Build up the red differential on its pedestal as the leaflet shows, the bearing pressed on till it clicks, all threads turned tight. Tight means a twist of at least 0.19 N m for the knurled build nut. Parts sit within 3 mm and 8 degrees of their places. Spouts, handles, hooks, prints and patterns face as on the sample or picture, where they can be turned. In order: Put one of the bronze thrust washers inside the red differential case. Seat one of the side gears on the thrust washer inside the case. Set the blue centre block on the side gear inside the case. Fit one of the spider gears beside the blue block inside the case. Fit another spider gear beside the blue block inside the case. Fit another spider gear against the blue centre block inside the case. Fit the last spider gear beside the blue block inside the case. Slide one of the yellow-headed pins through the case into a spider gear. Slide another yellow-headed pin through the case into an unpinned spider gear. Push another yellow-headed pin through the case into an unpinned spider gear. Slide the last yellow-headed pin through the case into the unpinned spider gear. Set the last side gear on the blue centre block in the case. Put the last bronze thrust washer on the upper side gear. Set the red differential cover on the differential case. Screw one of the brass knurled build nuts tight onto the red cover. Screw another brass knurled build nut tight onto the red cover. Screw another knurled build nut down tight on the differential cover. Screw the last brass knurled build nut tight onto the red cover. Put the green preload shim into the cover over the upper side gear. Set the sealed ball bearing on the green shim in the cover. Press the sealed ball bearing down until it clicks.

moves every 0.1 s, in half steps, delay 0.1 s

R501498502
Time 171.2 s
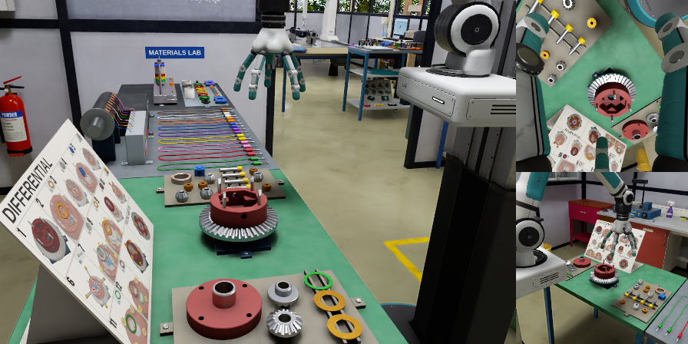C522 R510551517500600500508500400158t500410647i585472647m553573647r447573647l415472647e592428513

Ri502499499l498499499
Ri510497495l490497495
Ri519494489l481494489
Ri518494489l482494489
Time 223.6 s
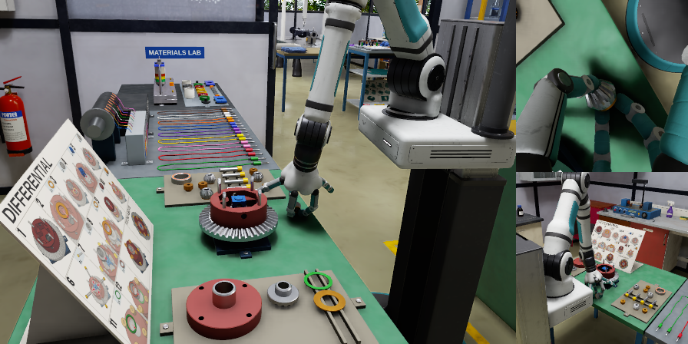C522 R528625499492594534522535409025t500481647i613463629m512517646r488517647l387464629e560471496

Rt500503498m499499499r501497498
Rt500506497i497501503m498497498r503496497l503501503
Ri495502505m498498498l504501504
Ri494502505l505501505
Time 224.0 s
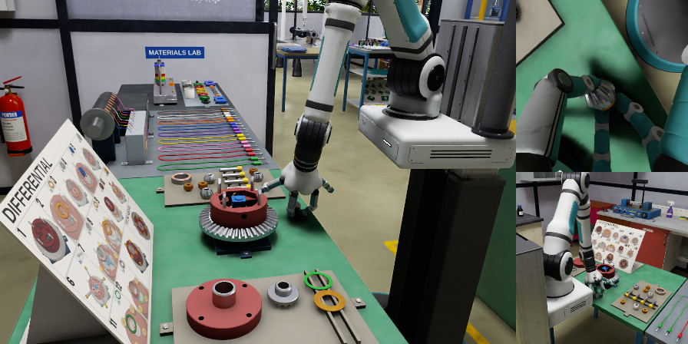C522 R528625499492594534522535409023t500481647i612463629m511516647r489516647l388464629e560471496

Ri494502505r502496498l506502505
R501492502i494502505m499497498l506502505
R501482502i494502505
R502464503i494502504l505501503
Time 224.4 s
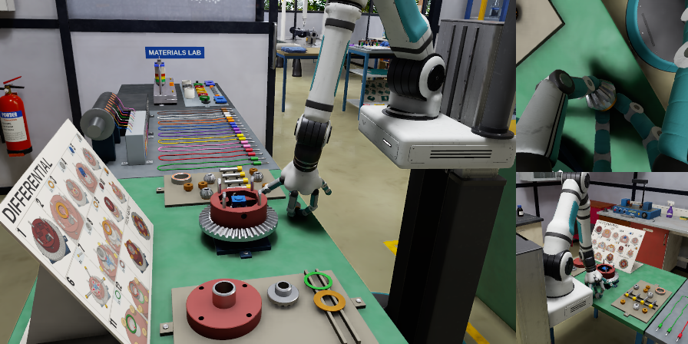C522 R528625499492594534522535409023t500482647i605466635m511517646r489516647l394466636e561470497

R500448500497500500500i497501502
R489430488492500499500
R474420472489502498500i498501501l504501502
R458424457488502497500
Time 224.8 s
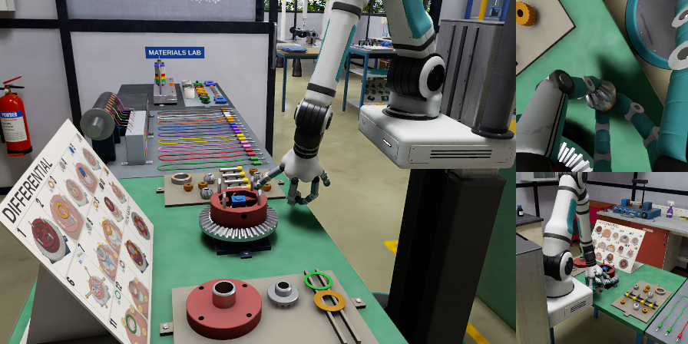C522 R527615498492594532522533408023t500482647i600467639m512517646r489516647l399467639e568464502

R448434444488500497500
R442440439488500497500
R442444439488500497500
R440446437488502497500
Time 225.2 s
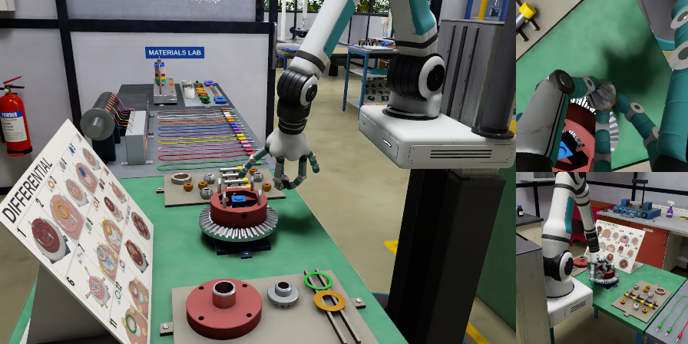C522 R516600486494597523522524405023t500482647i598468640m512517646r489516647l402468640e574460507

R441450434485502496500
R440456433485500496500
R438466434483500498500
R443494440482502496500
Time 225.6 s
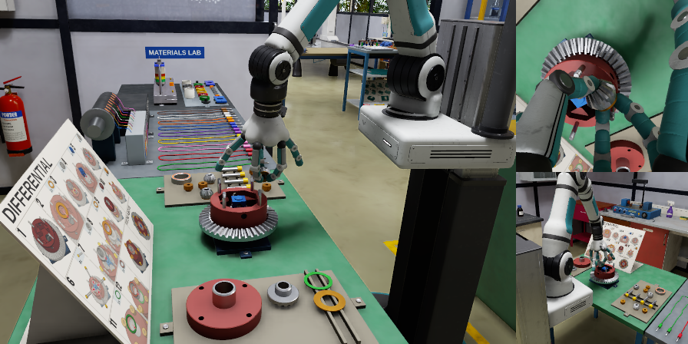C522 R503590471497599514522514403023t500482647i598468640m512517646r489516647l402468640e571462505

R453522450482502496500m498497499r501495498
R471538472486500498500
R491538492490500500500
R501522502
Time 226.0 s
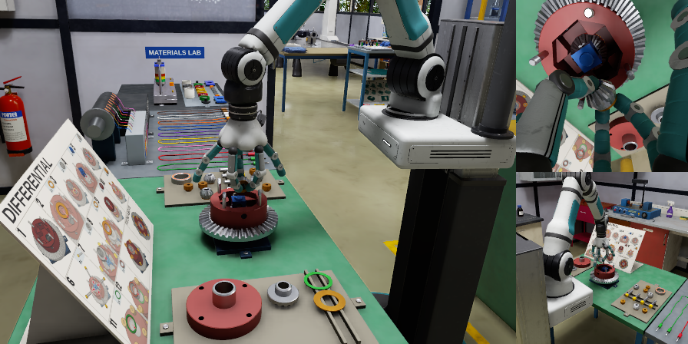C522 R493593460500600502522502402023t500482647i598468640m511517646r489516647l403468640e562468501

hold
hold
R504512502
R505528504
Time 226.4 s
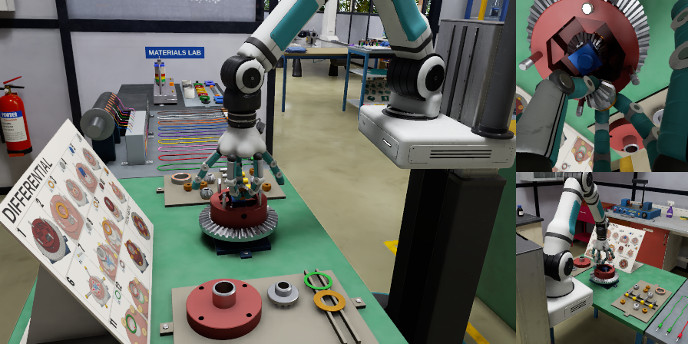C522 R493596460500600500521500402023t500482647i598468640m511517646r489516647l403468640e561469501

R504530505
R501520502t500503499m499497499r501497499
R501508502t500501500m500499500r500499500
Rt500499500m500501500r500501500
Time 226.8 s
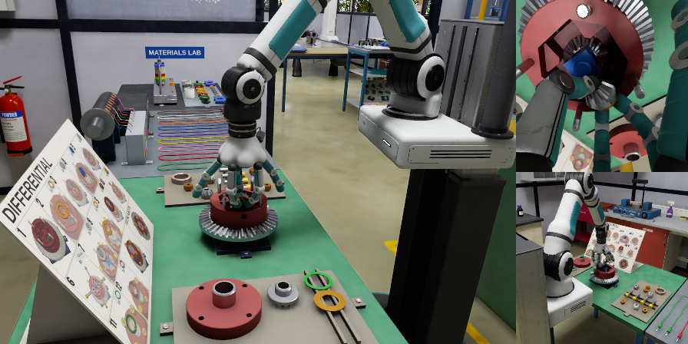C522 R493602460500600500521500402023t500481647i598468640m511517646r489516647l403468640e558471499

Rm500501500
Rm501501500r499501500
Rt500499500m501501500r499501500
Rt500496500m503503500r497503500
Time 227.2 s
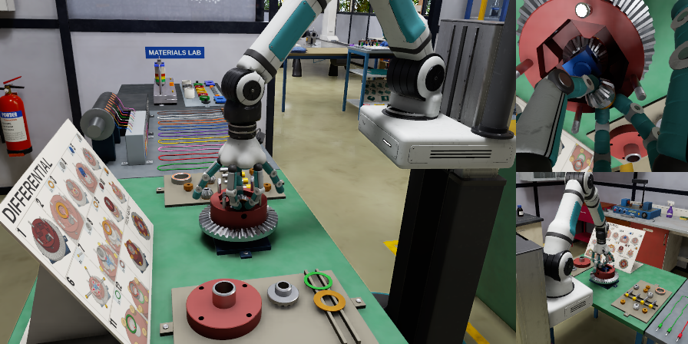C522 R493602460500600500521500402025t500480647i598468640m512518647r488517647l403468640e558471499

Rt500495500m504504500r496504500
Rt500495500m502502500r496504500
Rt500496500r498502500
Rt500496500m499499500r500501500
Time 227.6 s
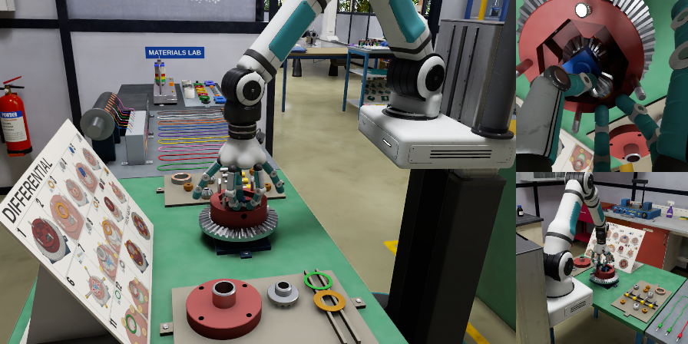C522 R493602460500600500521500402033t500477646i598468640m515521647r485520647l403468640e558471499

R502496503r501500500
R502494503
R502492503
R501490502t500498501r500499500
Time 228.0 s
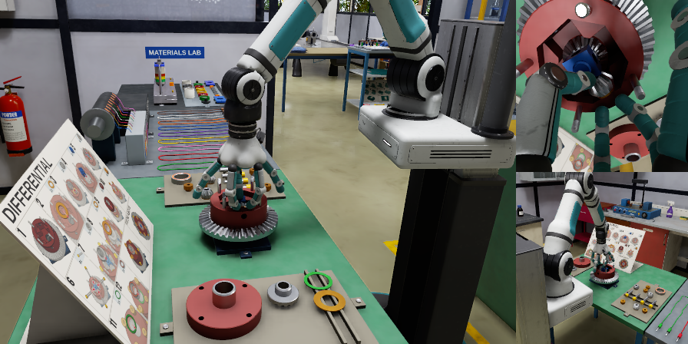C522 R493602460500600500521500402034t500475646i598468640m514520647r485521647l403468640e558471499

R501492502t500500501
Ri507498496l493498496
Rt500502500i510497493l491497494
Ri511496492m501500500l490497493
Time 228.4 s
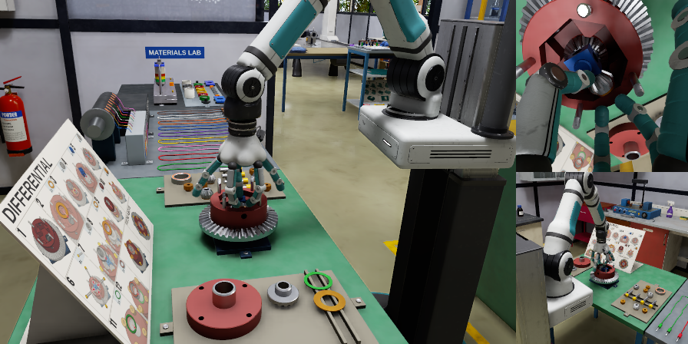C522 R493601460500600500521500402035t500474647i600468640m514520647r485520647l401467640e559470500

R502494503i505498496l491498493
R502474503i503499497l493498494
R502452503t500499500i504499497m501501500r499501500
R499432508504500502500t500496500i504499496m502503500r498503500
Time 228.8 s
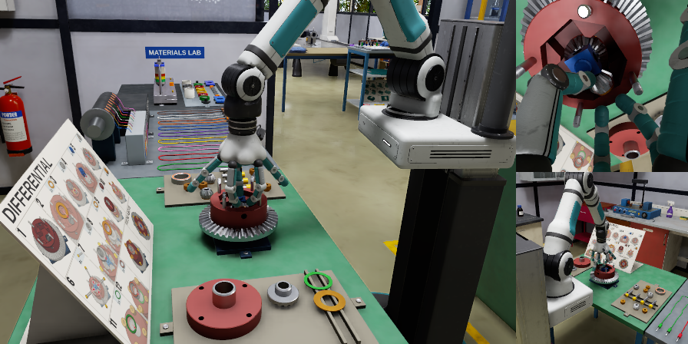C522 R493599460500600500521500402034t500475647i608465633m515520647r485520647l390464631e560470500

R493428520508500501500
R476450551512498503500
R462480583515498504500
R456502601515500504500
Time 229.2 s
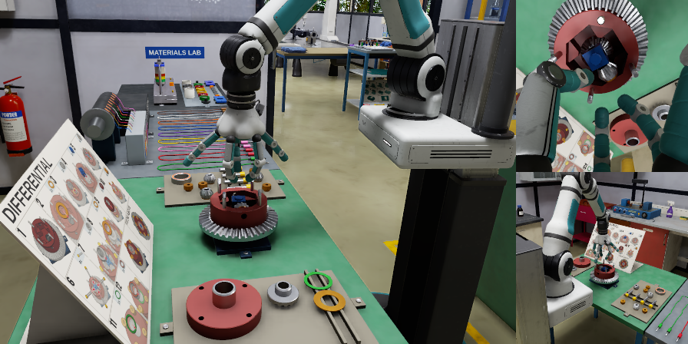C522 R491586465498600505522506403040t500471647i612464630m516523647r483523647l388463629e564465504

R454510602515500504500
R454516599515498504500
R454520599515498504500
R456528598516498505500
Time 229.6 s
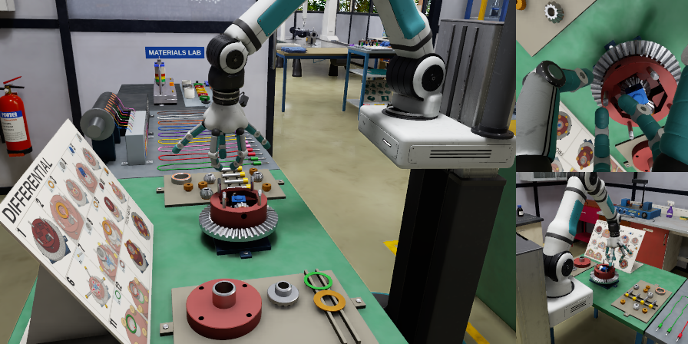C522 R481588487496599516522516404041t500471647i612464630m517523647r483523647l388463629e560467508

R458538594516500505500
R462552586516500505500
R465566576518498504500
R475580556518498504500
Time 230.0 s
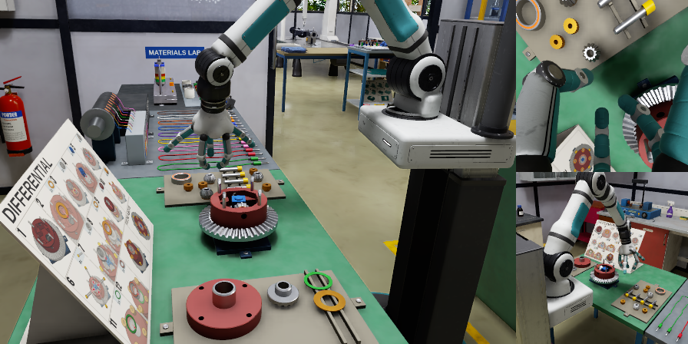C522 R471596507494596527522528407041t500471647i612464630m517523647r483523647l388463629e551472512

R485588536516498505500
R495576516512498506500
R499554506508500504500
R501526502
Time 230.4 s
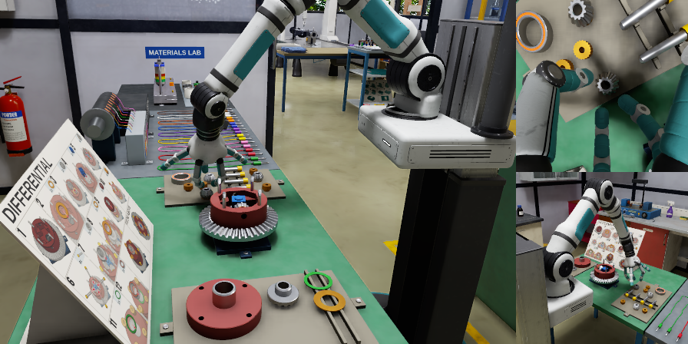C522 R467614516491592538523539411041t500471647i612464630m517523647r483523647l388463629e541482510

R503508500
hold
hold
R501512502
